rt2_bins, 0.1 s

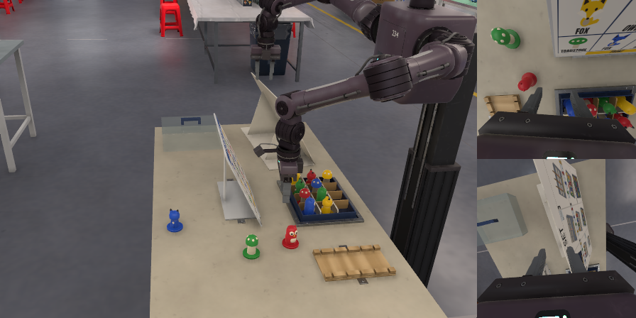R 441 -383 312, 0 0 -100, -99 12 0, 43. L 488 186 124, 0 0 -100, -16 -99 0, 56. Base. Camera 833 1320 840, -15 -88 -46, -99 16 3

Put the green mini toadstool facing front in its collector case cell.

0 128 128 128 128 128 128 156 145 144 128 128 128 135 126 128 128 128
